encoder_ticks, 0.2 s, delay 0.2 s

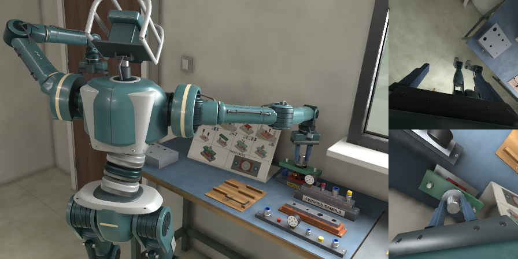R joints 82 78 -94 55 -84 79 -38, 398 -660 927, 0 0 -100, -27 96 0, 35. L joints -16 133 31 116 130 -80 40, 365 269 1161, 0 0 -100, 0 -100 0, 110. Torso joints 429. Base. Camera -1138 -439 1597, 92 16 -36, 18 -98 5
2975,2933,982,2678,1087,2951,1610,35,1861,3558,2403,3367,3532,1138,2507,110,429,0,0,2048

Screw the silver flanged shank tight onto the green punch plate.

2991,2933,959,2683,1089,2947,971,35,1861,3558,2403,3367,3532,1138,2507,110,429,0,0,2048
